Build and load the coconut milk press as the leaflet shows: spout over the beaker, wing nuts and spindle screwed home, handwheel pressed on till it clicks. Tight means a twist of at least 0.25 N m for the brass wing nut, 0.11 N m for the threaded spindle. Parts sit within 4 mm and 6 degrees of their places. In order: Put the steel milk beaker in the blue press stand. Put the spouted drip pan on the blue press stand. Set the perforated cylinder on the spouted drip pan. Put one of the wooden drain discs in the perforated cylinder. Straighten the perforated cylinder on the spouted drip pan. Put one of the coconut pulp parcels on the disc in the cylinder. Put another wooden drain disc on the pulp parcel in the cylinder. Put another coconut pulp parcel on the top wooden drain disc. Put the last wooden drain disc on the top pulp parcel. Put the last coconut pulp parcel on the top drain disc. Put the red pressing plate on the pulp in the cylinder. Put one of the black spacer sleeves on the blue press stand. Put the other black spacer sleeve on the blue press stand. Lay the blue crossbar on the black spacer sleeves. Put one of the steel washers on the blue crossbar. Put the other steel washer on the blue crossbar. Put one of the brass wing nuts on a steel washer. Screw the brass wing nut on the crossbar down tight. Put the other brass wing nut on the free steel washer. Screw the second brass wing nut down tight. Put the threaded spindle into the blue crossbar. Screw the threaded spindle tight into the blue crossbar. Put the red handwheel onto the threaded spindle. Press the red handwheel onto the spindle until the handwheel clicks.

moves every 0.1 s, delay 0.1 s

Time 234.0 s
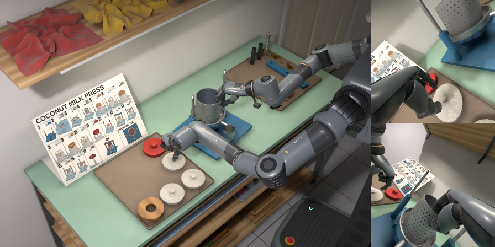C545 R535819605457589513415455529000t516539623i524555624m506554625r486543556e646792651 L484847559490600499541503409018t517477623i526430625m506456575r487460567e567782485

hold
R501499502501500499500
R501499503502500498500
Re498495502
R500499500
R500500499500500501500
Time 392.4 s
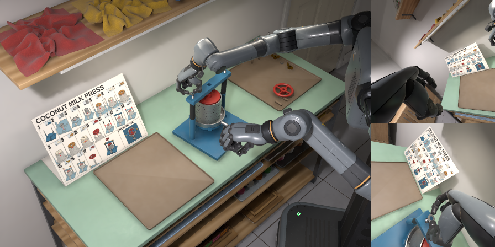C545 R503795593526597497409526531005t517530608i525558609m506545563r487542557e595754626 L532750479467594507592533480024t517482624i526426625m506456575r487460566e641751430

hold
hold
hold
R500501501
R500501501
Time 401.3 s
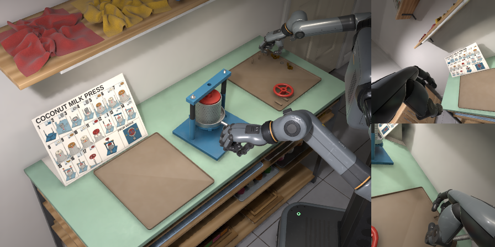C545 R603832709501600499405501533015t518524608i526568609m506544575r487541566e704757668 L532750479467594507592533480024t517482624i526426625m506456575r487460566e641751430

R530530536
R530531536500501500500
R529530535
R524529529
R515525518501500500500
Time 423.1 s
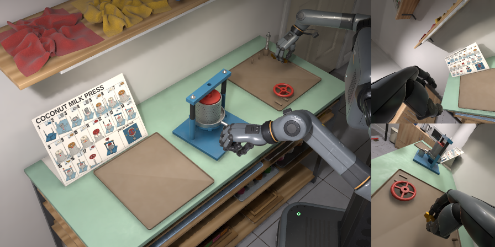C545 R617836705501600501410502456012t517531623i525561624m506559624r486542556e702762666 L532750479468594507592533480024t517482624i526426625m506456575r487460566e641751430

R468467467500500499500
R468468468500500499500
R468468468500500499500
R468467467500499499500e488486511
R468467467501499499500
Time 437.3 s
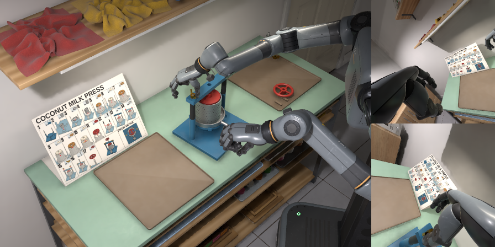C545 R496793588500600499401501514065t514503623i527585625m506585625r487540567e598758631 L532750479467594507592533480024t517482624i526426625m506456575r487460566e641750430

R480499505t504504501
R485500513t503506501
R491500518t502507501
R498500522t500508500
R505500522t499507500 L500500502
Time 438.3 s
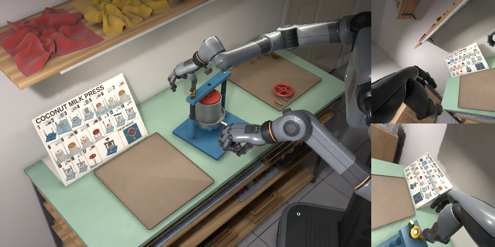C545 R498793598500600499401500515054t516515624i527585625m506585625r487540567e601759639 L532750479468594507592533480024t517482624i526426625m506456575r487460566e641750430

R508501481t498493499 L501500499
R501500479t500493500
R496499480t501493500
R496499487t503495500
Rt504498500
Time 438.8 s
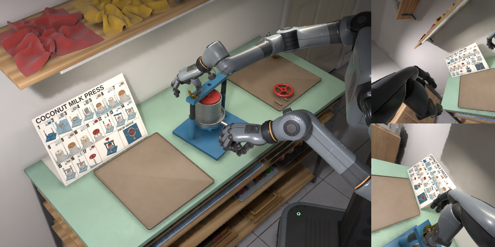C545 R499794590500600499401500514063t513505623i527585625m506585625r487540567e600760634 L532750479467594507592533480024t517482624i526426625m506456575r487460566e641750430

Rt505500501
Rt505502501
R499500498t505503501
R497500496t505504500 L500500499
R494500495t504505500
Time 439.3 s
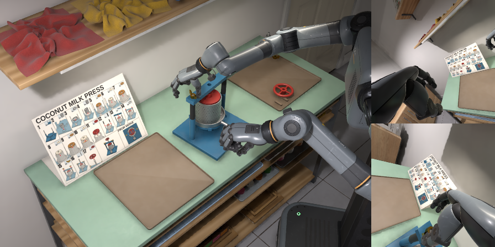C545 R499794589500600499401500514064t516505623i527585625m506585625r487540567e599760634 L532750479467594507592533480024t517482624i526426625m506456575r487460566e641750430

R492500495t504505500
R492499495t504506500
R494499497
Rt504508501
Rt503509501
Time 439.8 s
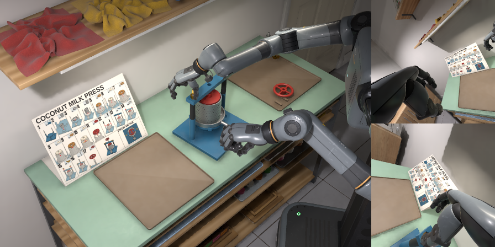C545 R496794588500600499401501514065t517504623i527585625m506585625r487540567e598758631 L532750479467594507592533480024t517482624i526426625m506456575r487460566e641750430

R498499498t503510501
Rt503511500
R496500498t503511500
R494500498t503511500
R493499499t503511500
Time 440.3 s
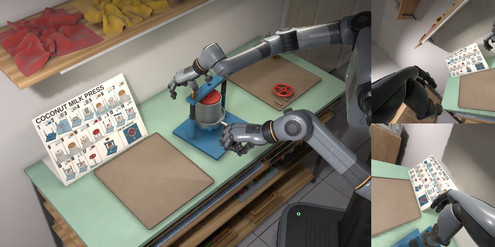C545 R496794588500600499401500514063t517506624i527585625m506585625r487540567e598758631 L532750479467594507592533480024t517482624i526426625m506456575r487460566e641750430

R492499500t504512500
R492499500
Rt504514500
hold
Rt503516500
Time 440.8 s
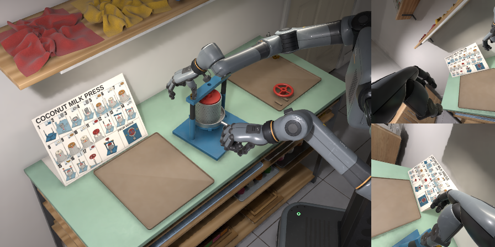C545 R495794588501600499401501514064t517504623i527585625m506585625r487540567e597757630 L532750479467594507592533480024t517482624i526426625m506456575r487460566e641750430

Rt503517500
R498499499t504518500
R503498499
R504495500t504518499
R503490500
R502483500
R500478501t500509499
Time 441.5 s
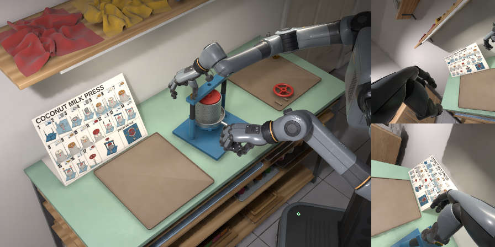C545 R497792587500600499401500514055t520513624i527585625m506585625r487540567e598758632 L532750479467594507592533480024t517482624i526426625m506456575r487460566e641750430

R500483502t499501500 L499500501
R500492502t497490501
Rt497488501
Rt498490500
hold
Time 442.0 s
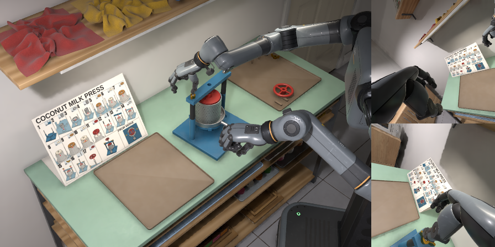C545 R497786588500600499401500514055t518514624i527585625m506585625r487540567e597756632 L532750479468594507592533481024t517482624i526426625m506456575r487460566e641750430

Rt499496500i500502501m500499499
Rt500493500i501507501m500485494
R500500499t500486500i501514500m500468479 L501500499
Rt500482499i501515499m500464462
Rt500484498i501513498m500474459
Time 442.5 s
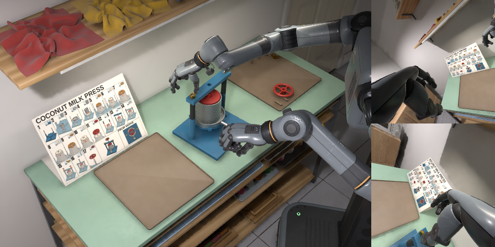C545 R497786588500600499401500515061t517503624i528592626m506569618r487540567e597756632 L532750479467594507592533480024t517482624i526426625m506456575r487460566e641750430

Rm500490471
hold
hold
R502500502i500499501
R512500511500503500500t500505502i499489502e507503515
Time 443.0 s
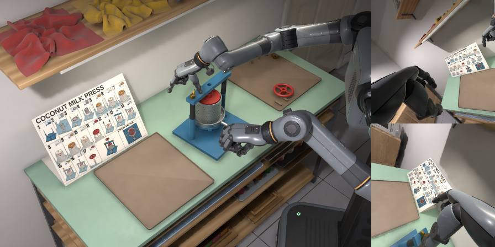C545 R497786588500600499401500515071t517487622i529605624m506544575r487540567e597756632 L532750479467594507592533480024t517482624i526426625m506456575r487460566e641751430

R524499522500507500500t500511502i498484502
R534500531500509500500i499489500
R539500537500510500500t500511500i500495498
R541500539500510499500t500510500i500496499
R542500538500511499500t500510500i499490500
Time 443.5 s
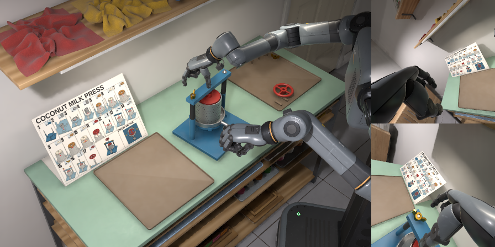C545 R513786602499600499404499528050t517500624i527590625m506544575r487540567e610763649 L532750479468594507592533480024t517482624i526426625m506456575r487460566e641751430

R541500537500511499500t500512500i499488500e532508531
R542500538500511499500t500511500i499489500e534505530
R541500538500510499500t500509500i499489500e535504527
R542500538500510499500t500508500i500494500
R542500538501511499500t500507500i500495500
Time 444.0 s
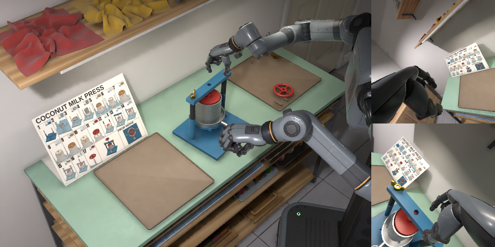C545 R533785620499600499411499545029t517515624i526575625m506544575r487540567e625766662 L532750479468594507592533480024t517482624i526426625m506456575r487460566e641751430

R542500538501511498500t500501500i500494499
R541500537500511498500t501513497i499482495m500500497r500500498
R541501538500511499500t500502500i500500499m500499500r500500501
R540503539500511499500i501505501r500500501e547492516
R539505540500511499500r500500501
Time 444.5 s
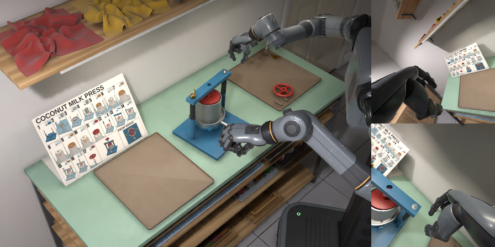C545 R557786642499600499422500563012t517525623i525563623m506544574r487540566e653765674 L532750479468594507592533480024t517482624i526426625m506456575r487460566e641751430

R537510542500511499500
R534515542501511499500m500501500
R529520542501511499500
R525523543500511500500
R523526543500511500500
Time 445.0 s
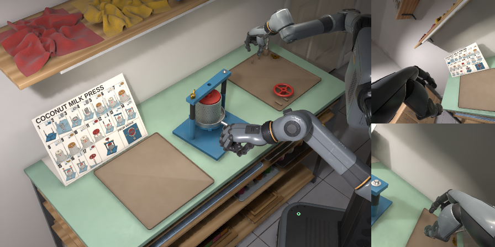C545 R574792661500600499435501576018t517522624i526570625m506544575r487540567e673763675 L532750479467594507592533480024t517482624i526426625m506456575r487460566e641751430

R523528543501511499500
R522528542501511499500
R522528542501511500500e523501493
R523528542500511500500e520500493
R522527542501511500500e516502493
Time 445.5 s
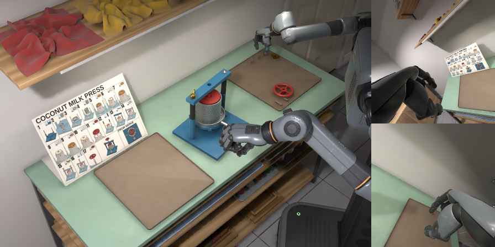C545 R587808687500600499454501589019t517522624i526570625m506544575r487540567e690764671 L532750479468594507592533480024t517482624i526426625m506456575r487460566e641751430

R522528543501511500500e513504493
R522528543500511500500e510505494
R522528542500511500500e507505494
R522528542501510500500e504505495
R522528542501510500500e501506496
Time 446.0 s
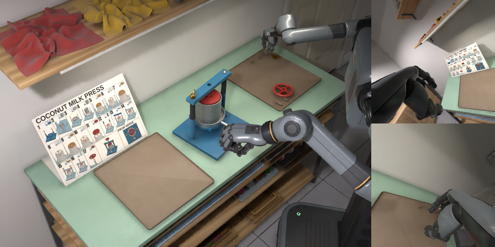C545 R599823709500600498472501596019t517522624i526570625m506544575r487540567e695767667 L532750479467594507592533480024t517482624i526426625m506456575r487460566e641751430

R522528542501511500500e498508497 L500500500
R522527542501511500500e494508498
R522527542500511500500e491508499
R521527541500510500500e488508499
R519528538501509500500e485509500
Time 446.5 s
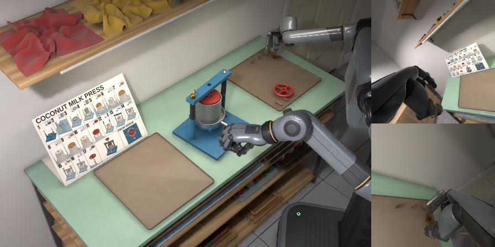C545 R611838732500600498492502600019t517522624i526570625m506544575r487540567e691771667 L532750479467594507592533480024t517482624i526426625m506456575r487460566e641751430

R513526526501507500500
R506522513
R501513504501501500500
hold
hold
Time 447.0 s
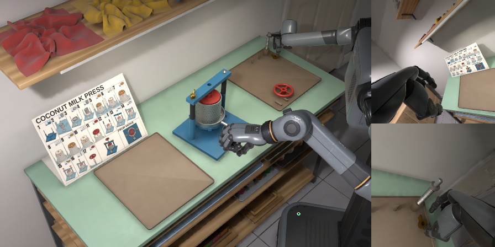C545 R616849742500600499500501600019t517522624i526570625m506544575r487540567e686774666 L532750479468594507592533480024t517482624i526426625m506456575r487460566e641751430

hold
hold
hold
hold
R501507499
R501514498500500501500
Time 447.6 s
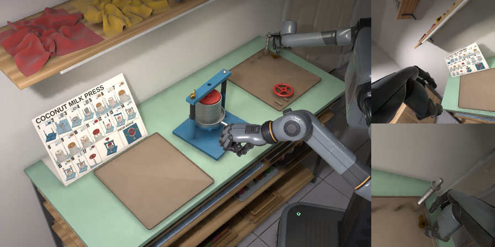C545 R616850742500600499500501600019t517522624i526570625m506544575r487540567e686775666 L532750479467594507592533480024t517482624i526426625m506456575r487460566e641751430

R501516499
R500513500
R500512500500499500500
R500510499
R500506500
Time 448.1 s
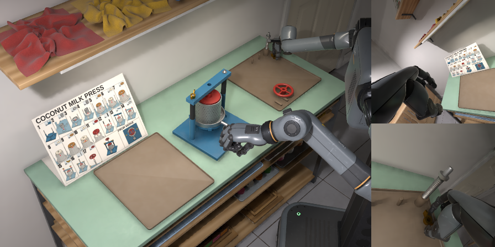C545 R616857741500600499499501600019t517522624i526570625m506544575r487540567e684777664 L532750479467594507592533480024t517482624i526426625m506456575r487460566e641751430

hold
hold
Rt500504500i500497500
Rt500506500i500495500
Rt500506500
Rt500506500i500495500
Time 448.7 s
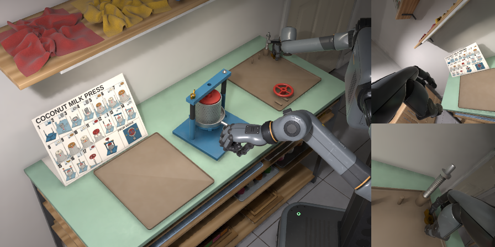C545 R616857741499600499499501600013t517526624i525567625m506544575r487540567e683778664 L532750479467594507592533480024t517482624i526426625m506456575r487460566e641751430

R500501500t500505500i500495500
Rt500506500i500495500
Rt500504500
Rt501507498i500494498m500500499r500500499
Rt501512496i499489496m500500497r500500497
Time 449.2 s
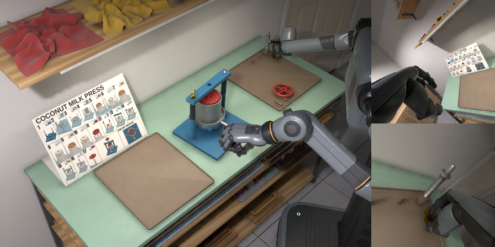C545 R616857741499600499499501600007t517530624i525562625m506544575r487540567e683778664 L532750479467594507592533480024t517482624i526426625m506456575r487460566e641751430

Rt502517494i499485494
Rt502514495i499487495m500500497r500500497
Rt503511497i499490496m500500497r500500497
Rm500500497r500500497
Ri499489496m500500497r500500497
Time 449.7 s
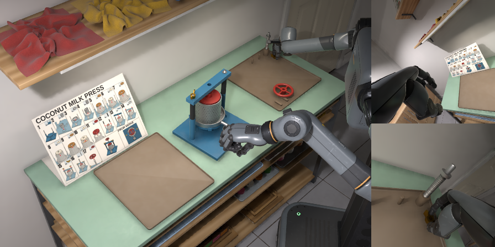C545 R616858741499600499499501600005t515532623i525561624m506544570r487540562e683778664 L532750479467594507592533480024t517482624i526426625m506456575r487460566e641751430

Rt504511497m500500497r500500497
hold
Rt505512497i499488496m500500497r500501497
R500498500m500500497
R500495500i499487496
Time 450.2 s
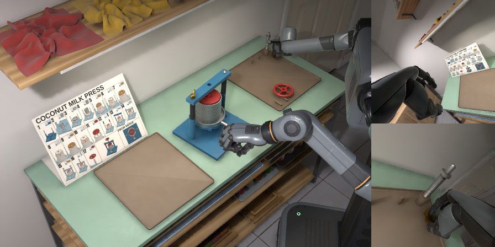C545 R616857741499600499499501600005t516531623i525561624m506544565r487541558e684778664 L532750479467594507592533480024t517482624i526426625m506456575r487460566e641751430

R500489500t504513496m500501498r500501499
R500482500i499486495
R498477495500498500500t504514496r500501499
R493473485500493500500e517485505
R490469475499489499500
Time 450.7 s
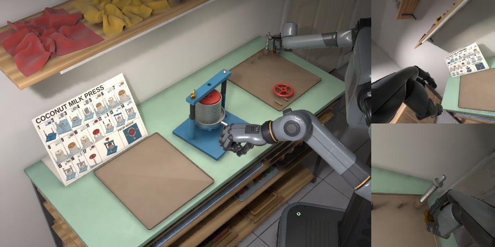C545 R615848738499600499495501600005t516531623i525561625m506545564r486542556e689774665 L532750479468594507592533480024t517482624i526426625m506456575r487460566e641751430

R486466467498485499500
R484464463498483499500
R483464462499483498500
R483464462498483498500
R483464461498482499500e510477506
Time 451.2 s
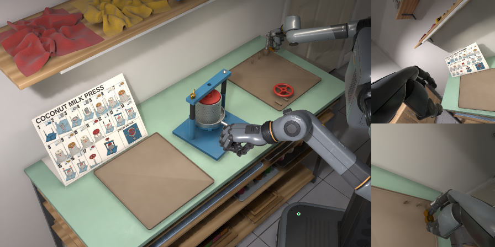C545 R607831721502600498469503595005t516531623i525561625m506545564r486543556e697766667 L532750479467594507592533480024t517482624i526426625m506456575r487460566e641751430

R483464461498483499500
R483464462498483499500
R483463462498482498500
R483463462498482498500
R483463462498483499500e497484507
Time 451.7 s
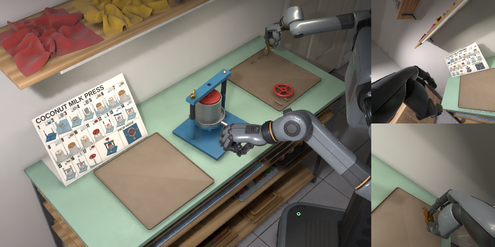C545 R599811701505600496441506580005t516531623i525561625m506545564r486543556e701755670 L532750479467594507592533480024t517482624i526426625m506456575r487460566e641750430

R483464462498483499500e495484508
R483464461498483499500e489484509
R481465461499482499500e486487509
R477468460499482498500e480485512
R473474461498482498500e472481514
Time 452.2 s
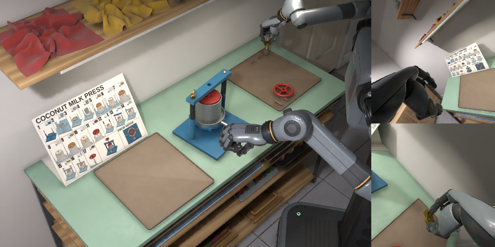C545 R588791678509600497416509554005t516531623i525561625m506545564r486543556e695746675 L532750479467594507592533480024t517482624i526426625m506456575r487460566e641751430

R467481461498481498500e465474515
R462487460499481499500e458466514
R464493465500484499500e459455510
R470496475500488500500e465469505
R474498482499490500500e471507504
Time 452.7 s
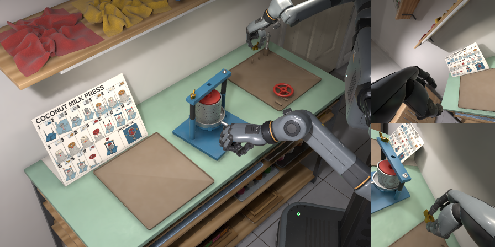C545 R571785659514599500404513526005t516531623i525561625m506545564r486543556e675728681 L532750479468594507592533481024t517482624i526426625m506456575r487460566e641751430

R474500480499490500500t505514496i499485494e468535503
R467501474499487499500e459542500
R460501469499485499500
R456500463500483499500
R457500463501483499500
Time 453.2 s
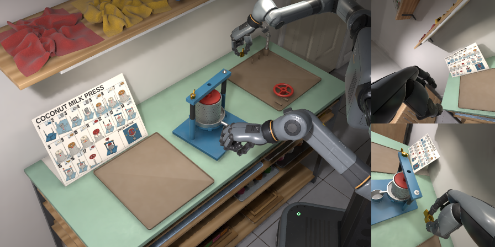C545 R552785645516599503401516501006t517531623i525561624m506545564r486543556e651747680 L532750479467594507592533480024t517482624i526426625m506456575r487460566e641751430

R461501465500484499500
R466503470500486500500
R478510482500491500500
R489516492500495500500
R497513499
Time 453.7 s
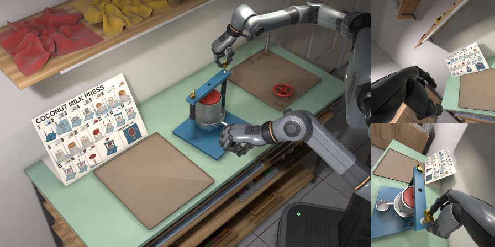C545 R537788632517598507403518481006t517531623i525561624m506545564r486543556e633752673 L532750479468594507592533481024t517482624i526426625m506456575r487460566e641751430

R501505501499500501500 L501499501
hold
R500499500
hold
hold
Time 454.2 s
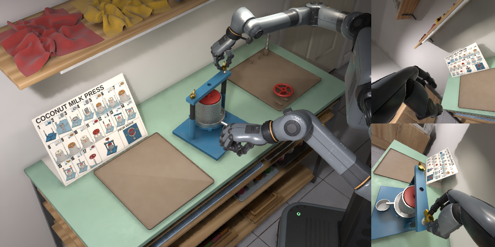C545 R537791632516599506403517480006t517531623i525561624m506545564r486543556e633754673 L532750479467594507592533480024t517482624i526426625m506456575r487460566e641751430

hold
hold
R502502500499501500500
R502505501498501501500
R502505501
R502503501
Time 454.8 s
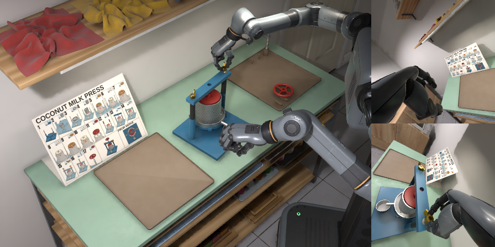C545 R537792632515599504403516481006t517531623i525561624m506545564r486543556e635755673 L532750479468594507592533480024t517482624i526426625m506456575r487460566e641751430

hold
R501500501
hold
R501500500
R502501501498500505500
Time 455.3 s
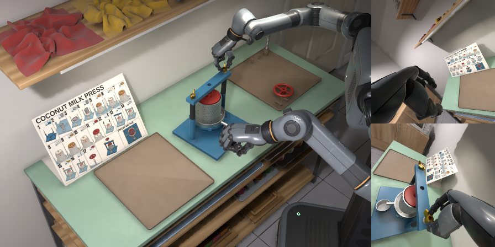C545 R538792632515599504403516481006t517531623i525561624m506545564r486543556e635755673 L532750479468594507592533480024t517482624i526426625m506456575r487460566e641751430

R503501501496500510500
R504501501495500511500 L501500500
R503501501495500509500
R501502500497500505500
R501503500499501502500
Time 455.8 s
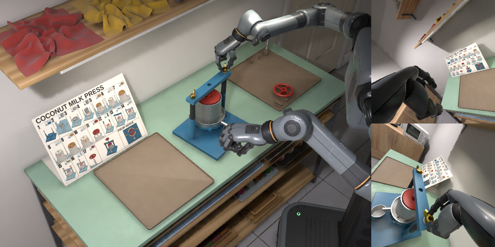C545 R539793633501600498402500480006t517531623i525561624m506545564r486543556e643757676 L532750479467594507592533480024t517482624i526426625m506456575r487460566e641751430

R501501499500507500500
R501501499500513500500
R501501499500516500500
R501501500500517500500
R501501499500517499500
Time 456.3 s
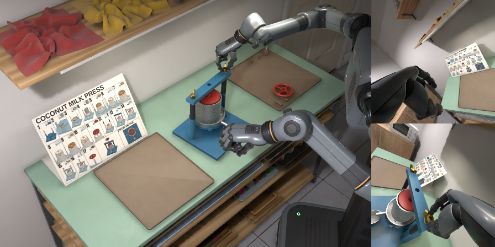C545 R539793633498600497400498499005t516531623i525560624m506545564r486543556e644760674 L532750479467594507592533480024t517482624i526426625m506456575r487460566e641751430

R501501499500516499500
R501501499500516500500
R502501499501517500500
R501501499501517500500
R501501499500515500500e492503495
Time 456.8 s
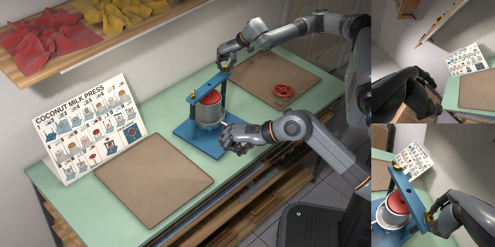C545 R539793633498600498404499530005t516532623i525561624m506545564r486543556e640764672 L532750479467594507592533480024t517482624i526426625m506456575r487460566e641751430

R501500499500509500500
hold
hold
hold
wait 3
Rt503507498i500493497
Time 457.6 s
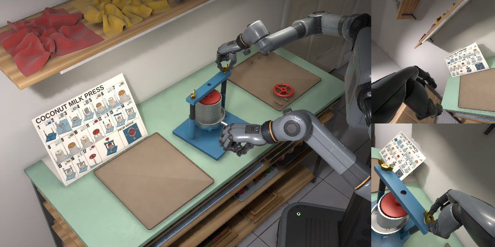C545 R539793632498600498408499540007t515531623i525562625m506545564r486543556e639764671 L532750479467594507592533480024t517482624i526426625m506456575r487460566e641751430

Rt500501500i500499500
Rt500499500i500501500
Rt500498500i500501500
Rt501498500i500502500
Rt500497500i500502500
Rt501491500i501509500m500499504r500499504
Rt501486500i501514500m500498507r500499505
Rt501483500i502518500m500498507r500499505
Rt500486500m500500506r500499506
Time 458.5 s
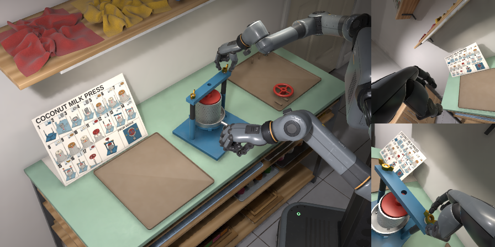C545 R539794632498600498408499540019t516522623i526571625m506544567r487542559e639764671 L532750479467594507592533480024t517482624i526426625m506456575r487460566e641751430

Rt500492500m500500505r500499505
Rr500499504
Rm500500502r500500502
hold
Rr500500501
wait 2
